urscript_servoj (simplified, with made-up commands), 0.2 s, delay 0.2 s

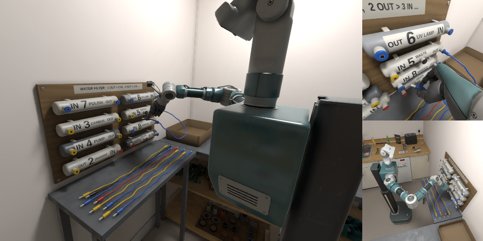R joints 100 52 -94 99 59 -70 112, 664 -193 262, 34 41 -85, 68 -73 -8, 2, tips 15 35 125, 16 58 126, 6 45 63, -10 43 56, -22 42 51. Torso joints 693. Base. Camera -34 412 505, 58 -77 -27, -79 -61 5
servoj([1.7433, 0.9115, -1.6353, 1.7325, 1.0242, -1.2220, 1.9466])
rq_move(250)
set_thumb([0.015, 0.035, 0.125])
set_index([0.016, 0.058, 0.126])
set_middle([0.006, 0.045, 0.063])
set_ring([-0.010, 0.043, 0.056])
set_little([-0.022, 0.042, 0.051])
set_torso([0.693])
set_base([0.000, 0.000, 0.0000])

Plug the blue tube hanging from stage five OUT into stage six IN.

servoj([1.8261, 0.9060, -1.6265, 1.6725, 1.0602, -1.3324, 1.9748])
rq_move(255)
set_thumb([0.017, 0.048, 0.121])
set_index([0.018, 0.046, 0.121])
set_middle([0.006, 0.045, 0.062])
set_base([0.000, 0.000, -0.0001])
